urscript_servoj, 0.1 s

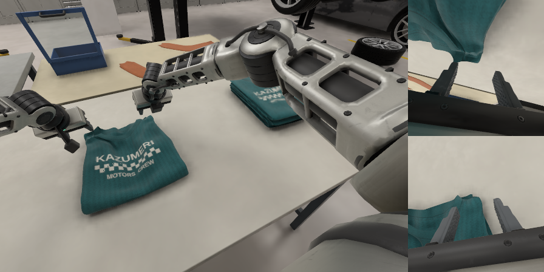R joints 92 12 -122 57 -98 37 54, 682 -96 879, 57 10 -81, 7 -99 -7, 59. L joints 91 21 -115 64 73 -42 -120, 670 141 877, 57 -6 -82, 0 100 -7, 60. Torso joints 405. Base. Head -26 45. Camera 113 -36 1281, 64 -31 -71, -44 -90 0
servoj([1.6105, 0.2176, -2.1214, 0.9866, -1.7041, 0.6486, 0.9489]) # right
rq_move(118) # right
servoj([1.5803, 0.3642, -2.0157, 1.1157, 1.2671, -0.7283, -2.1022]) # left
rq_move(116) # left
set_torso([0.405])
set_base([0.000, 0.000, 0.0000])
set_head([-0.4527, 0.7865])

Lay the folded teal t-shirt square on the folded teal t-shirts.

servoj([1.6062, 0.2163, -2.1217, 0.9830, -1.7054, 0.6460, 0.9484]) # right
servoj([1.5782, 0.3637, -2.0156, 1.1140, 1.2668, -0.7269, -2.1029]) # left
